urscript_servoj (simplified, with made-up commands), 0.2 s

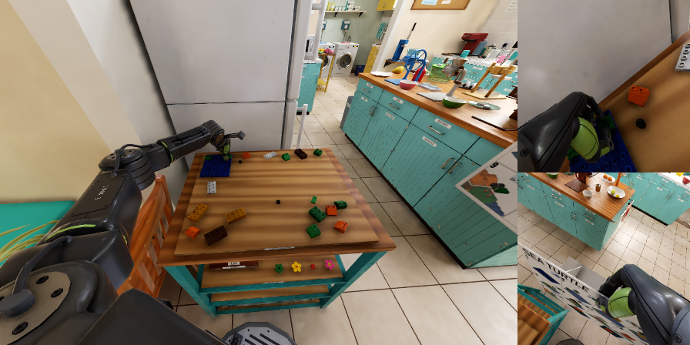R joints 134 52 -86 46 -104 113 -128, 478 -500 1288, 7 41 -91, 54 -78 -32, 0, tips 16 40 124, 21 54 126, 5 53 125, -12 52 121, -27 50 109. L joints 76 48 -81 58 58 -53 43, 659 440 864, 2 0 -100, -92 -40 -2, 8, tips 18 -31 107, 18 -62 108, 6 -44 68, -10 -42 60, -22 -40 54. Torso joints 383. Base. Head 24 41. Camera 100 33 1360, 69 30 -66, 40 -92 0
right: servoj([2.3303, 0.9058, -1.5069, 0.8092, -1.8080, 1.9640, -2.2282])
right: rq_move(255)
right: set_thumb([0.016, 0.040, 0.124])
right: set_index([0.021, 0.054, 0.126])
right: set_middle([0.005, 0.053, 0.125])
right: set_ring([-0.012, 0.052, 0.121])
right: set_little([-0.027, 0.050, 0.109])
left: servoj([1.3313, 0.8393, -1.4123, 1.0167, 1.0134, -0.9337, 0.7490])
left: rq_move(235)
left: set_thumb([0.018, -0.031, 0.107])
left: set_index([0.018, -0.062, 0.108])
left: set_middle([0.006, -0.044, 0.068])
left: set_ring([-0.010, -0.042, 0.060])
left: set_little([-0.022, -0.040, 0.054])
set_torso([0.383])
set_base([0.000, 0.000, 0.0000])
set_head([0.4104, 0.7209])

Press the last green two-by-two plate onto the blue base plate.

right: servoj([2.3305, 0.9011, -1.5074, 0.8023, -1.8087, 1.9642, -2.2306])
right: rq_move(254)
right: set_thumb([0.018, 0.059, 0.116])
right: set_index([0.020, 0.039, 0.119])
right: set_middle([0.005, 0.050, 0.123])
right: set_ring([-0.012, 0.050, 0.121])
left: servoj([1.3192, 0.8333, -1.4126, 1.0048, 1.0111, -0.9203, 0.7488])
left: rq_move(245)
left: set_thumb([0.018, -0.032, 0.105])
left: set_index([0.018, -0.058, 0.107])
left: set_ring([-0.010, -0.042, 0.059])
set_base([0.000, 0.000, -0.0004])
